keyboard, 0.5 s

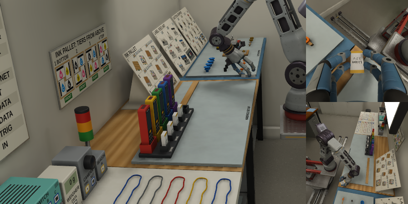R 416 655 2186, 59 80 10, 41 -18 -90, 28, tips 18 -22 147, 18 22 146, -18 24 147, -18 -25 147. Base. Camera 1506, -4 33 94, 99 11 0

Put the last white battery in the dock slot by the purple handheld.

> a70 r46 s84 k4 e12 j19 middle 0 -2 -1 ring 0 3 -1
